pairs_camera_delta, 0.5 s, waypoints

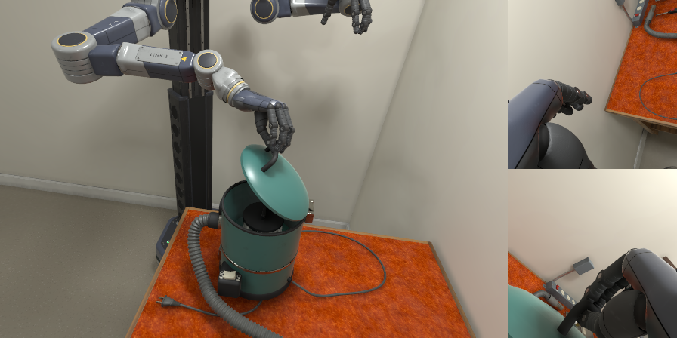R 54 -47 673, 23 97 1, 88 -20 -42, 1, tips 16 36 125, 21 49 123, 3 55 126, -13 54 122, -28 51 110. L 236 -394 851, -8 82 56, -61 -49 62, 96, tips 15 12 123, 21 -106 124, 4 -106 125, -13 -107 122, -28 -104 102. Camera 730, 8 -82 -56

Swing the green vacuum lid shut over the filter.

R: position x=-61 y=+46 z=+39 rotation rx=-1.3 ry=+9.0 rz=-13.4 grip=-1 thumb thumb_x=-1 thumb_y=+18 thumb_z=-7 index index_x=+0 index_y=-3 index_z=-1 middle middle_x=+1 middle_y=-5 middle_z=-3 ring ring_x=+1 ring_y=-5 ring_z=-2 little little_x=+0 little_y=+0 little_z=+0 | L: position x=+0 y=+0 z=+0
